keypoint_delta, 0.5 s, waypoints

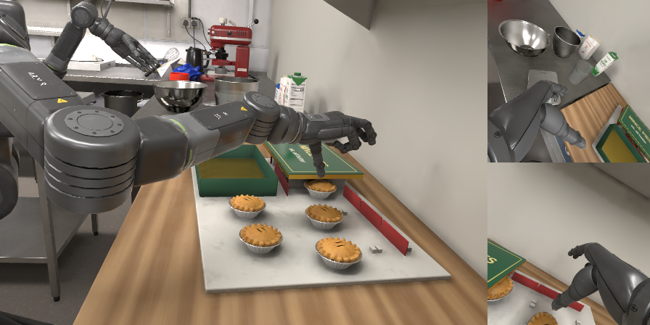R 217 218 716, 58 77 28, 77 -63 14, 96, tips 15 -11 123, 23 103 125, 6 105 125, -10 40 66, -21 39 60. L -313 100 1268, 75 53 -39, -27 -29 -92, 96, tips 15 12 123, 21 -106 124, 4 -106 125, -13 -107 122, -28 -104 102. Base. Camera 375, 2 33 95, 100 -7 0

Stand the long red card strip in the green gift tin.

R568513510455491492415584485t500524501i500475501m500476500r500500500l500500500 L501500500499501501499500501 B500500500
